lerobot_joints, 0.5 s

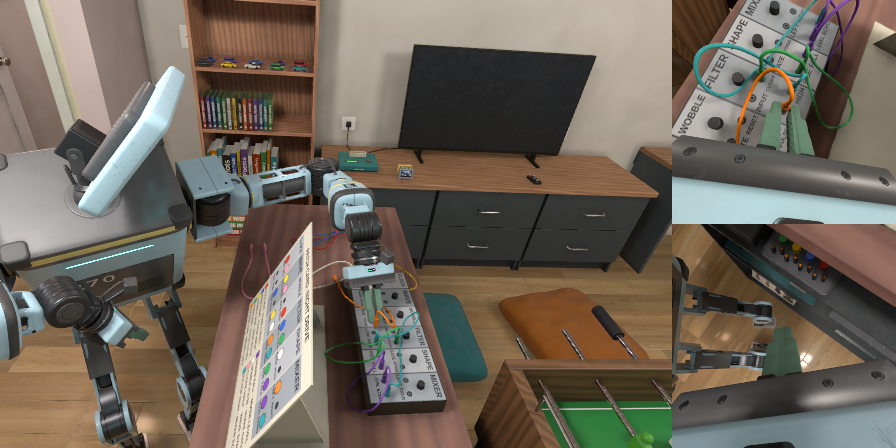R joints 139 30 -102 137 -78 45 -5, 286 10 60, -17 50 -85, 95 31 -1, 0. L joints 105 93 -69 113 90 -54 4, 515 471 87, 62 -18 -77, -28 -96 0, 9. Torso joints 344. Base. Camera 1005 -9 781, -68 48 -55, 54 84 7
{"right_j1.pos": 139.4, "right_j2.pos": 29.8, "right_j3.pos": -102.2, "right_j4.pos": 136.7, "right_j5.pos": -78.2, "right_j6.pos": 45.0, "right_j7.pos": -5.2, "right_grip.pos": 0, "left_j1.pos": 104.9, "left_j2.pos": 92.7, "left_j3.pos": -68.8, "left_j4.pos": 112.6, "left_j5.pos": 89.7, "left_j6.pos": -54.2, "left_j7.pos": 4.5, "left_grip.pos": 8, "t1.pos": 344.3, "forward.pos": 0.0, "left.pos": 0.0, "turn_left.pos": 0.0}

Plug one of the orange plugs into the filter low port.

{"right_j1.pos": 139.4, "right_j2.pos": 29.8, "right_j3.pos": -102.2, "right_j4.pos": 136.7, "right_j5.pos": -78.2, "right_j6.pos": 45.0, "right_j7.pos": -5.2, "right_grip.pos": 0, "left_j1.pos": 105.0, "left_j2.pos": 92.7, "left_j3.pos": -68.7, "left_j4.pos": 112.6, "left_j5.pos": 89.7, "left_j6.pos": -54.3, "left_j7.pos": 4.4, "left_grip.pos": 0, "t1.pos": 344.3, "forward.pos": 0.0, "left.pos": 0.0, "turn_left.pos": 0.0}
